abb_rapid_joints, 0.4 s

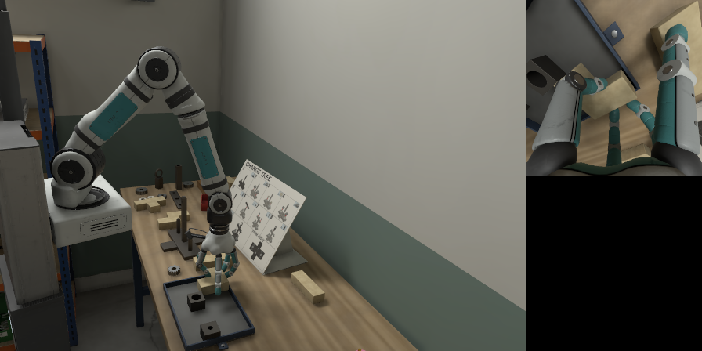R joints 32 33 128 -1 18 -18, 393 -208 51, 0 -1 -100, 98 -22 0, 42, tips 0 -30 146, 100 -33 140, 16 23 146, -17 23 146, -100 -32 140. Torso joints 754. Base. Camera -177 -1129 797, 58 73 -35, 80 -60 7
MoveAbsJ [31.8,33.4,128.1,-1.3,18.4,-17.8], vmax, fine, tool0;
g_MoveTo 42.0;
Set_thumb [0.0,-30.1,146.1];
Set_index [100.0,-32.6,139.9];
Set_middle [16.4,23.2,145.6];
Set_ring [-16.7,23.1,145.6];
Set_little [-99.7,-32.4,140.2];
Set_torso [753.9];
Set_base [0.0,0.0,0.0];

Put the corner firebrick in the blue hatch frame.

MoveAbsJ [31.5,35.6,127.4,-1.4,17.0,-18.3], vmax, fine, tool0;
g_MoveTo 27.4;
Set_thumb [0.0,-7.7,134.9];
Set_index [100.5,-32.8,139.8];
Set_middle [12.2,5.6,137.8];
Set_ring [-11.6,4.4,136.7];
Set_little [-100.4,-32.6,139.9];
